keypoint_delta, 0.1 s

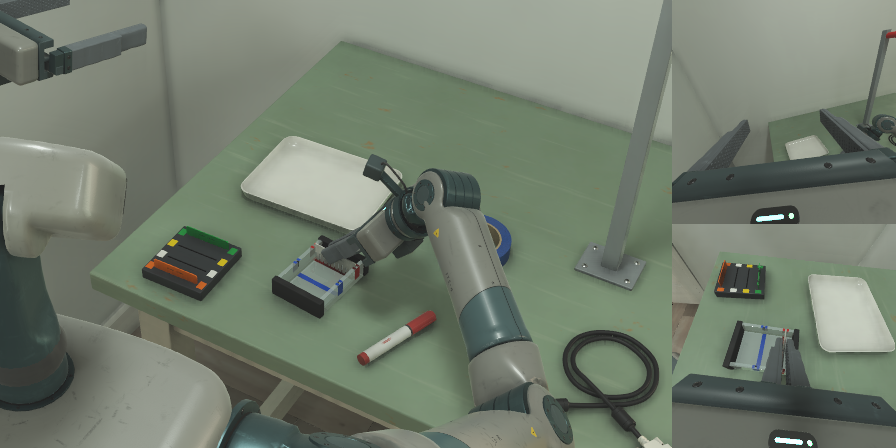R 19 1108 1216, -54 74 40, 59 -1 81, 7. L -277 707 1195, 63 19 76, 77 0 -64, 128. Camera 1148, 1 66 76, 100 -2 0

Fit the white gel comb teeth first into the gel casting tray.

R501479499498500496503500503 L500500500500500500500500500
